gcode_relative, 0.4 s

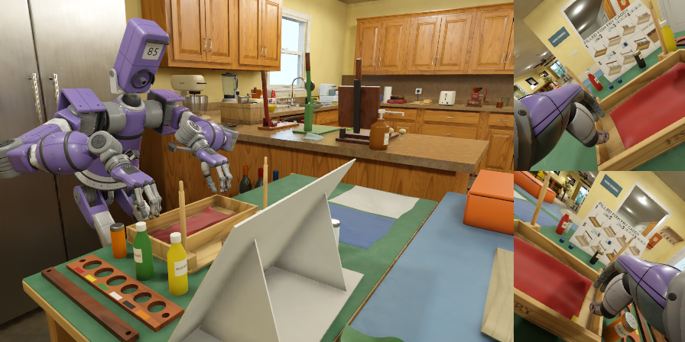R 620 -291 88, 27 0 -96, 96 1 27, 27, tips 15 26 124, 24 68 125, 6 68 125, -10 40 66. L 617 -30 88, 26 0 -97, -97 -2 -26, 26, tips 15 -26 124, 24 -67 125, 6 -67 125, -10 -40 66. Base. Camera 1352 -762 424, -60 76 -26, 78 62 1

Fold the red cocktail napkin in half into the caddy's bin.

T1 G91 G1 X-0.1 Y0.0 Z4.8 A0.1 B0.5 C0.0 S27.5
T2 G91 G1 X0.7 Y-0.2 Z4.3 A0.2 B0.2 C0.0 S25.9
